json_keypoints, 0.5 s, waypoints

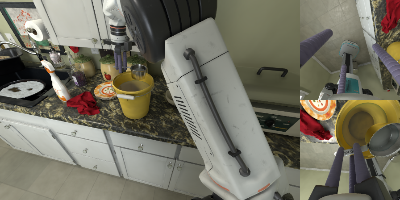R 699 -233 289, 4 7 -100, 5 -100 -7, 29. L 690 250 365, 0 0 -100, 57 -82 0, 116. Camera 130 -45 571, 65 -41 -64, -53 -85 0
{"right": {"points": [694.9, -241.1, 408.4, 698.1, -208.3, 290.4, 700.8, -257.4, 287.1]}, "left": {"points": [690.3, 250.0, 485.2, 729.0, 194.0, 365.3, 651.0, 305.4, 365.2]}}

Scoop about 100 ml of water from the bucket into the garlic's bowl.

{"right": {"points": [663.0, -294.2, 408.4, 660.1, -284.5, 288.4, 664.9, -303.9, 288.4]}, "left": {"points": [689.3, 249.0, 485.5, 727.9, 193.2, 365.4, 651.2, 305.5, 365.6]}}
